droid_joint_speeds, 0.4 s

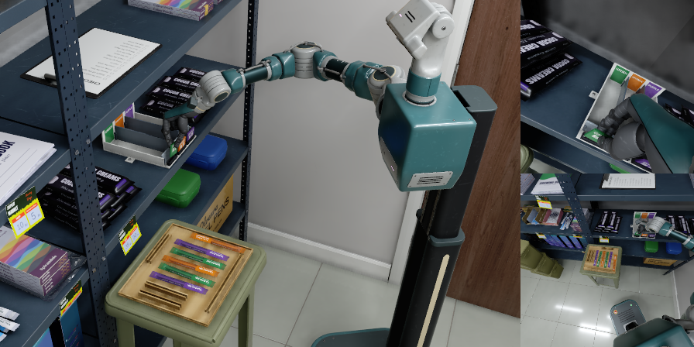R joints 65 64 -68 93 50 -62 71, 632 -336 395, 13 21 -97, 85 -52 0, 1, tips 15 37 124, 24 52 126, 6 54 125, -10 41 59, -22 41 53. Torso joints 772. Base. Camera 695 1293 1536, -16 -78 -61, -99 16 5

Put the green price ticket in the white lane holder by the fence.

[-0.07, -0.04, -0.01, -0.01, -0.18, 0.01, 0.21, 1.00, 0.000, 0.000, 0.000, 0.000, 0.000, 0.000, 0.000, 0.000, 0.000, 0.000, 0.000, 0.000, 0.000, 0.000, 0.000, 0.000, 0.000, 0.000, 0.000]
